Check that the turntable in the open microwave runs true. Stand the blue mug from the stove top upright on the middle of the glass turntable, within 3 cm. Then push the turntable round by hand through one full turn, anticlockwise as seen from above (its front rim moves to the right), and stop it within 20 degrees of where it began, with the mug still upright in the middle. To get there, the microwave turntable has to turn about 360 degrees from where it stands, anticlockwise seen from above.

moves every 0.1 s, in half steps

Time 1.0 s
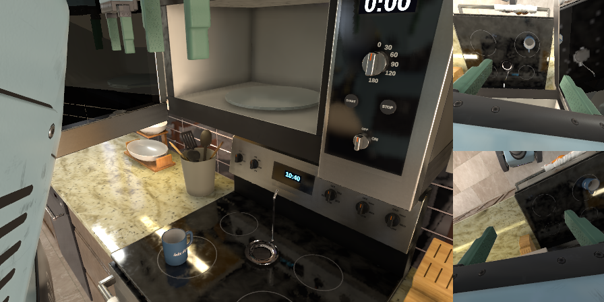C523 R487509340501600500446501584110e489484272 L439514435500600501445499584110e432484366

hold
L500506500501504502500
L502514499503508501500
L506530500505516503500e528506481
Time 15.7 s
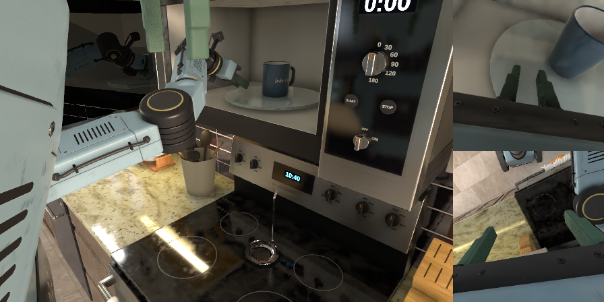C523 R487509340501600499446501584110e489484272 L513544484563552558568499426027e473541385

L476524531493496511500
L489524518495498506500
L497522509499498503500e497502505
L499518504
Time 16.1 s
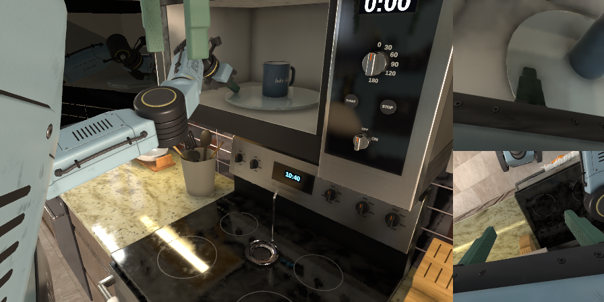C523 R487509340501600500446501584110e489484272 L509549491558558556569500428000e469542390

L497518497
L494518487
L493518471496504501500
L493518450497506503500
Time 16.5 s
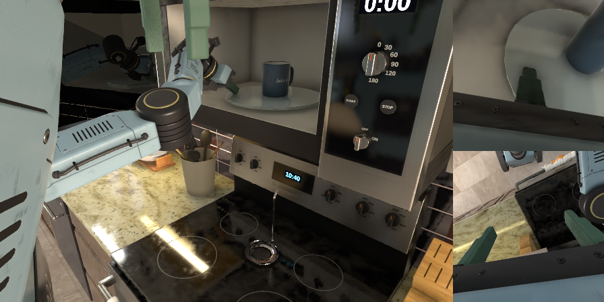C523 R487509340501600500446501584110e489484272 L508549487559557557569500428000e472542386

L500518427497506503500
L511518408497508503500
L529518405497510503500
L545518410497508503500
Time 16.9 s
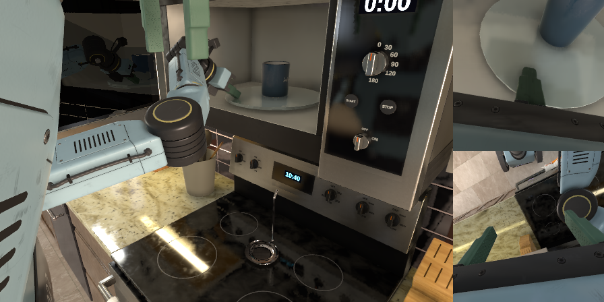C523 R487509340501600500446501584110e489484272 L510549469562557554565500424000e480544370

L559518421497506503500e525560446
L572518429497506503500e516598478
L586518440497506503500e506586492
L597518455495506504500e500550494
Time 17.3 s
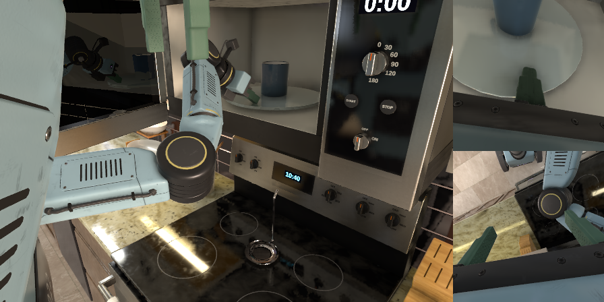C523 R487509340501600500446501584110e489484272 L523549454564557552562500422000e484558363

L597518470e497526505
L589520485497504503500e495514518
L572520494497504503500e495504523
L550520499
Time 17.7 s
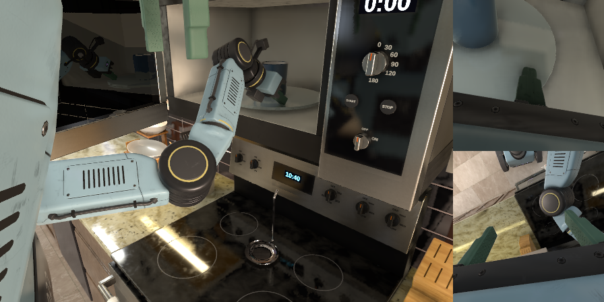C523 R487509340501600500446501584110e489483272 L541549450565557551561501421000e483560366

L530520497495504504500
hold
L511520495
hold
hold
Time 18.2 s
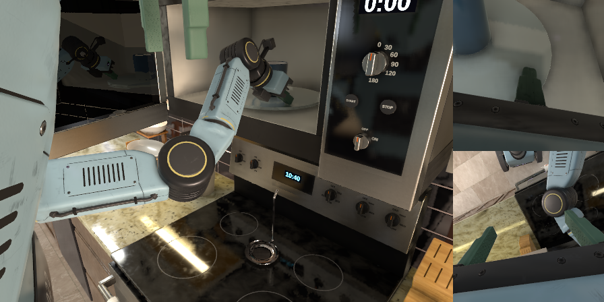C523 R487509340501600500446501584110e489484272 L544549451565557550561501421000e483559367

L508510493
L505500494
L484490495
L457480497498500501500
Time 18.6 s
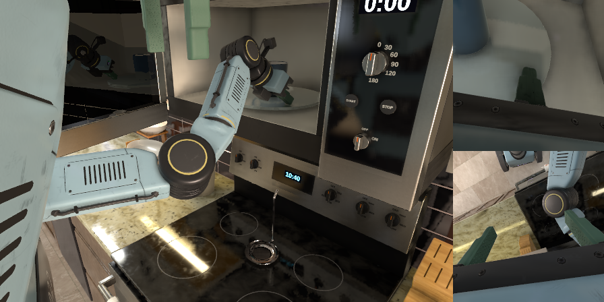C523 R487509340500600499446501584110e489484272 L543548450565559549560500420000e483558367

L427480506e495518512
L409490516500498500500e492528521
L404500534500496500500e490518528
L412500548500496500500
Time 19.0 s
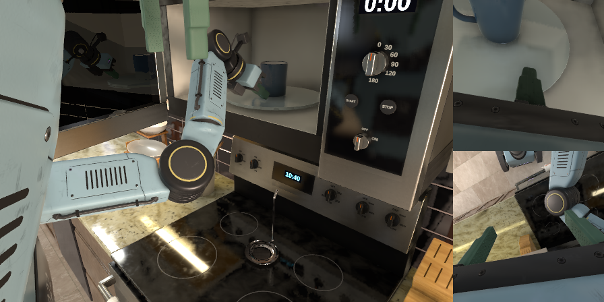C523 R487509340501600499446501584110e489484272 L525545454564559550561500421000e481562371

L419500563500494500500
L429500575500494500500
L446500588500492500500
L463502595500492500500
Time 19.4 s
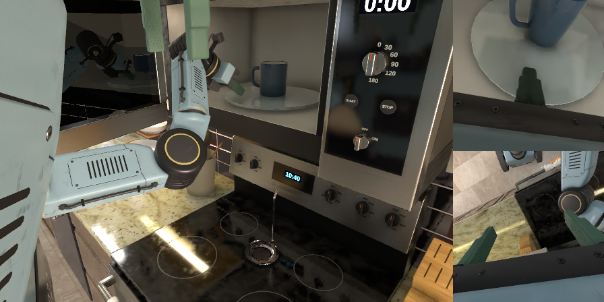C523 R487509340501600500446501584110e489484272 L510546470561559553565500424000e476560382

L478500591500492500500
L492502582500492500500
L499508563500494500500
L501514544
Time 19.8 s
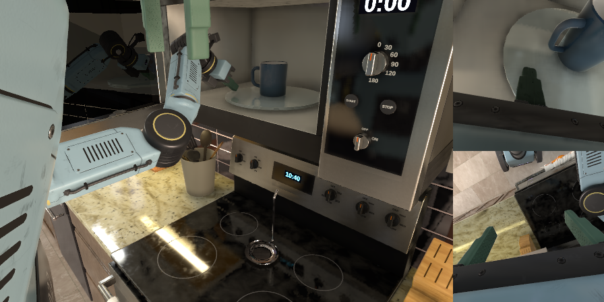C523 R487509340501600500446501584110e489484272 L507546487558559555569500427000e468554394

L503518524502498499500
L503518510
L500512492
L497510476
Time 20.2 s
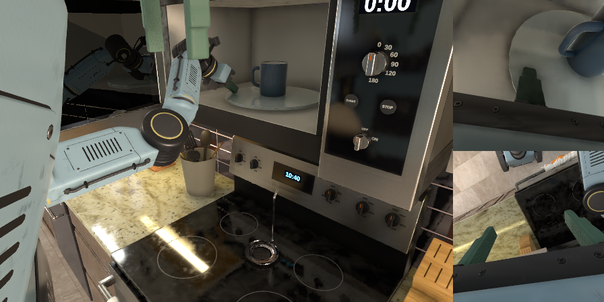C523 R487509340501600500446501584110e489484272 L507549490558558557570500428000e467555396

L496510455498504501500
L498508434498506501500
L509508415499508503500
L522508403499510503500
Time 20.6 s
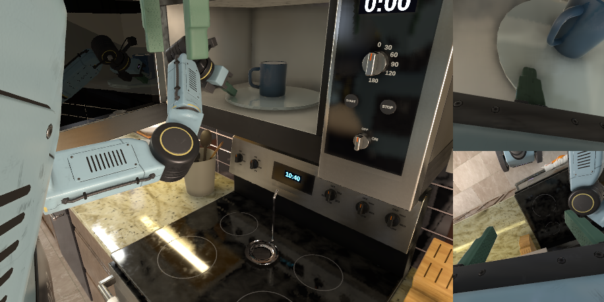C523 R487509340501600499446501584110e489484272 L507549477560558555567500426000e474561386

L539508404499510503500
L554508412498508501500
L570508422496508501500
L582508433e515518455
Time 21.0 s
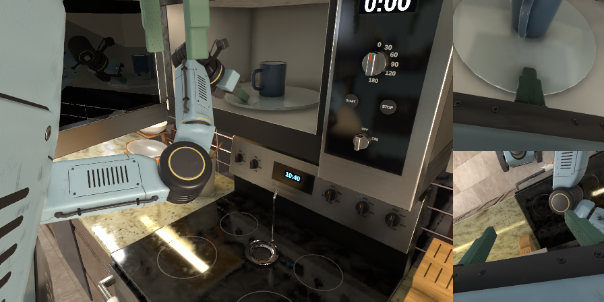C523 R487509340501600499446501584110e489484272 L517549458564558551563500422000e481564372

L591508450499504503500e505522477
L596510464
L590510480498504501500
L581510491
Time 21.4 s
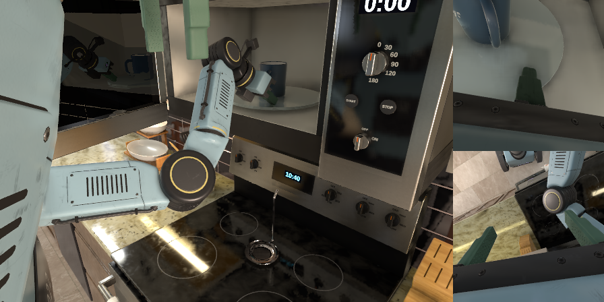C523 R487509340501600500446501584110e489484272 L535549450564558550561500421000e482565369

L558510499
L536510501
L518510498
hold
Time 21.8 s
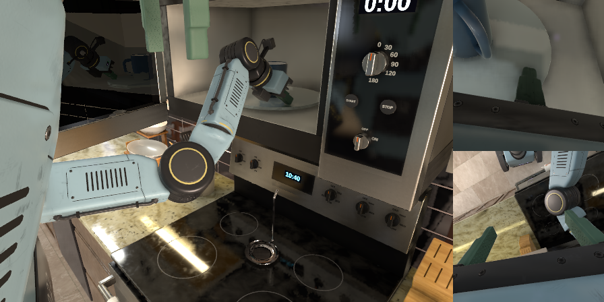C523 R487509340501600500446501584110e489484272 L544549450565558550561500421000e481562370

L505510496
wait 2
L503502497
L497492497
L477484499
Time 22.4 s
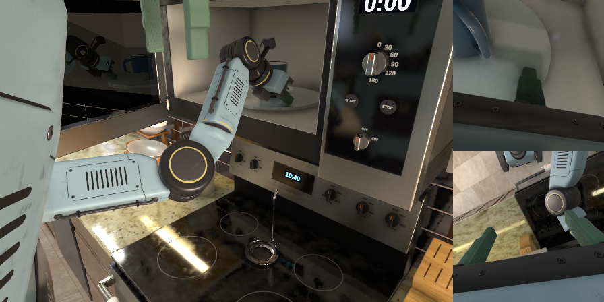C523 R487509340501600500446501584110e489484272 L544548450565559549560500420000e481562370

L449480503
L423486509500498500500
L410496520
L409500537500496500500
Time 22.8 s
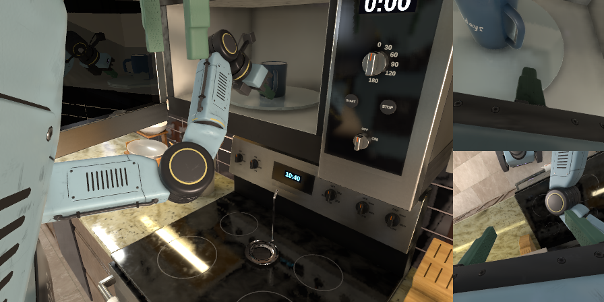C523 R487509340501600500446501584110e489484272 L529545452564558550561500421000e481563371

L413502550
L424500566498494501500
L436500577498492501500
L450500589501492502500
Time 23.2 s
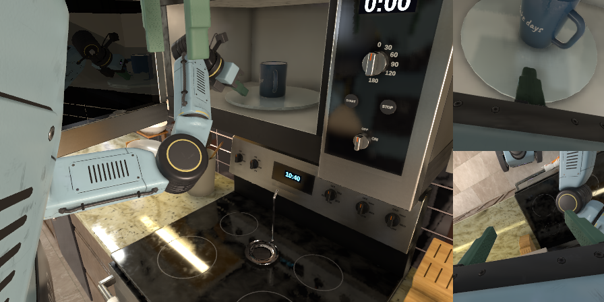C523 R487509340501600500446501584110e489484272 L512545466562559552564499423000e477562381

L467500594500492500500
L483500591500492500500
L494502581502492499500
L501508563502494499500
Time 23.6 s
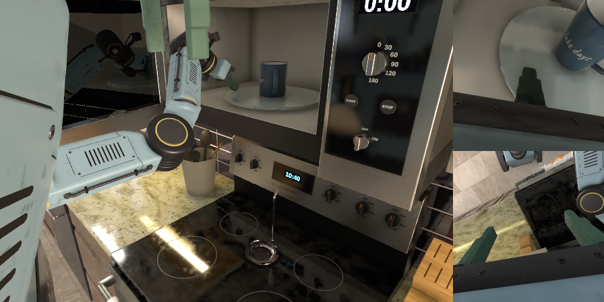C523 R487509340501600500446501584110e489484272 L508546485559559555568500427000e468556394

L503516543
L505518522
L502518508500498500500
L500512494
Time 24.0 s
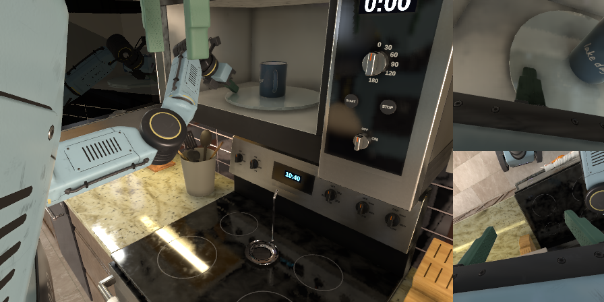C523 R487509340501600500446501584110e489484272 L508549491558559556570500428000e465555397

L497508482500500500500
L495508464500504500500
L493508445499506503500
L500508427499506503500
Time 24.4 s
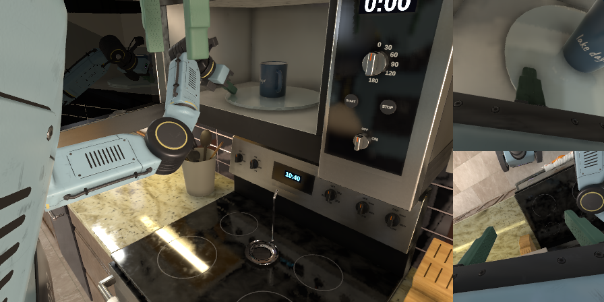C523 R487509340501600499446501584110e489484272 L506549484559558556568500427000e470559392

L510508413498508501500
L526508408498508501500e535530443
L538508413499508503500e529528445
L551508421499508503500
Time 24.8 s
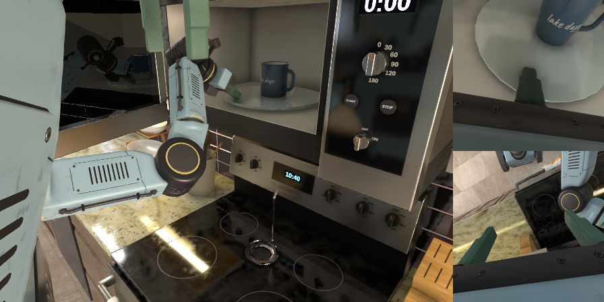C523 R487509340501600499446501584110e489484272 L510549466562558553565500424000e477566380

L563508428498508501500
L575508439
L583508449497504503500
L587508464497504503500
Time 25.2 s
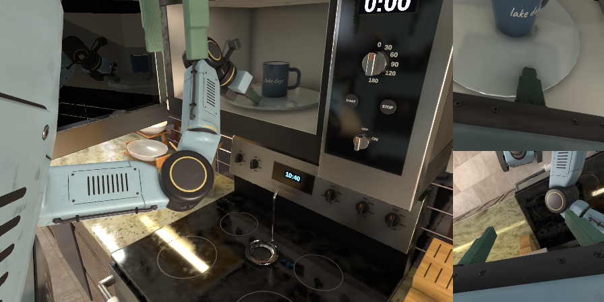C523 R487509340501600500446501584110e489484272 L522549454564558551562500422000e481567370

L589508476
L581508489498502501500
L568510497498504501500
L549510502
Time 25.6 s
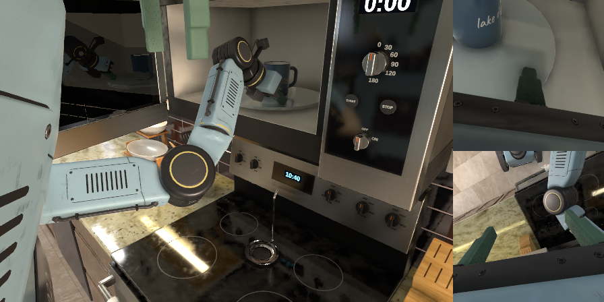C523 R487509340501600500446501584110e489484272 L540549450565558550561500421000e482563369

L530510501
L516510499
hold
hold
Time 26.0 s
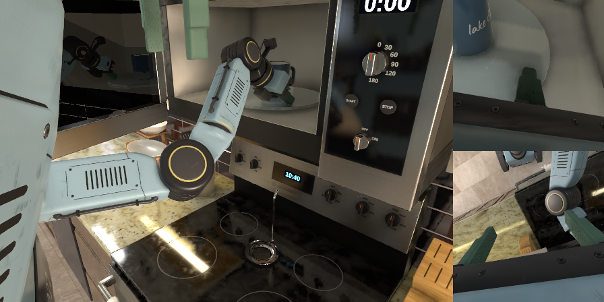C523 R487509340501600500446501584110e489484272 L545549450565558549560500420000e481562370

hold
L501500497
L496486495
L479468488501500497500
L456456480506498494540
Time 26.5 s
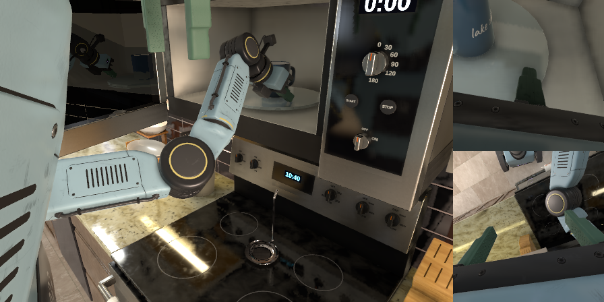C523 R487509340500600499446501584110e489484272 L544547450565558548560500420000e482560370

L432456471509496489540e503538482
L416458466510494486540e496556499
L409462464510494486540e494554495
L411462463511496488540e494540495
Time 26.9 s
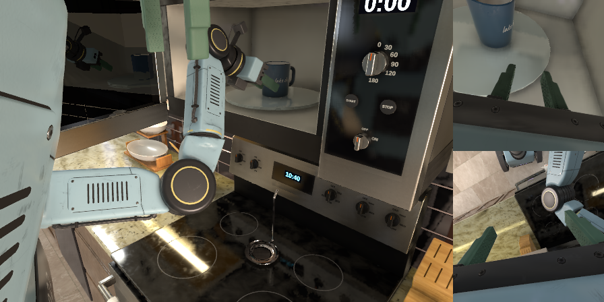C523 R487509340500600500446501584110e489484272 L528537444568549555563500422042e482570367

L420464464511496488540e493528504
L432470471509496489540e495520504
L452482480506498492532
L471488488503498497500
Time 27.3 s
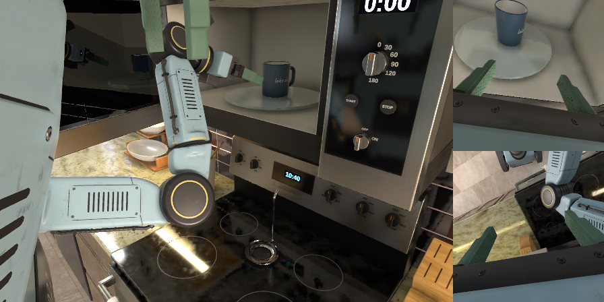C523 R487509340501600500446501584110e489484272 L511530436571538560565500424107e481574367

hold
L497498499500500500500
hold
hold
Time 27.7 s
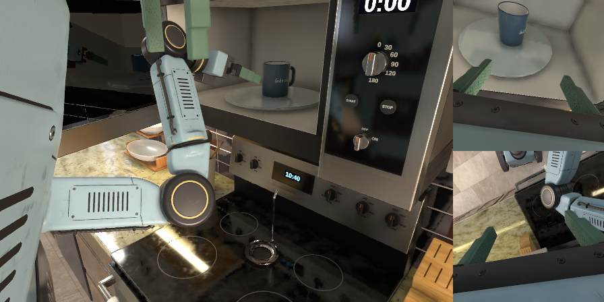C523 R487509340501600500446501584110e489484272 L510530436570537560565500424110e481574367

hold
hold
hold
hold
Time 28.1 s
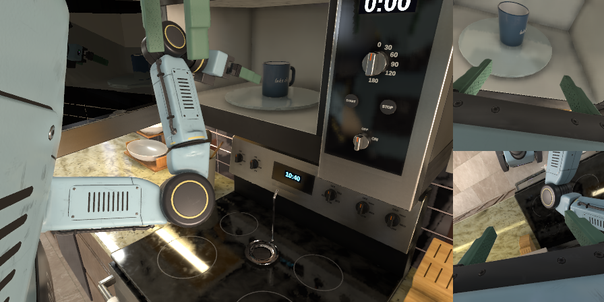C523 R487509340501600500446501584110e489484272 L510530436570537560565500424110e481574367

hold
hold
hold
hold
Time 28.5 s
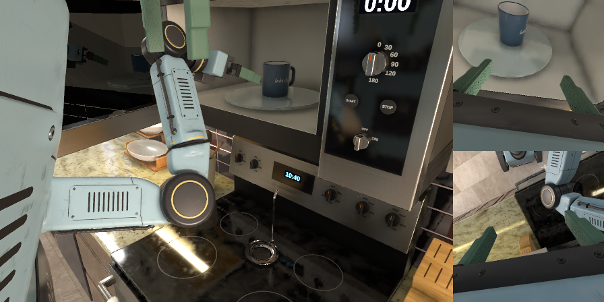C523 R487509340501600500446501584110e489484272 L510530436570537560565500424110e481574367

done
